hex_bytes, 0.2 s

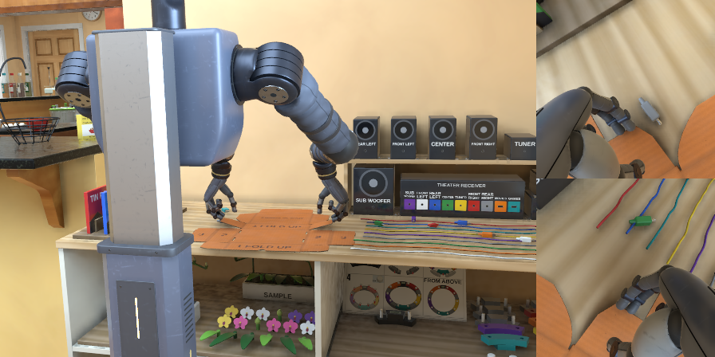R 180 430 1783, -39 89 26, 91 42 -7, 35, tips 15 23 124, 24 71 125, 6 75 126, -10 40 66, -21 39 59. L -148 429 1843, 46 88 11, 87 -42 -24, 36, tips 15 -22 124, 24 -71 125, 7 -75 126, -10 -40 66, -22 -39 59. Base. Camera 479, 0 17 99, 100 3 0

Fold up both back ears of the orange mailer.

827749807800800800CA88008008008008008007F97E17FD80080080080080080082F7E77A1800800800C9D800800800800800800802811803800800800800800800800800800
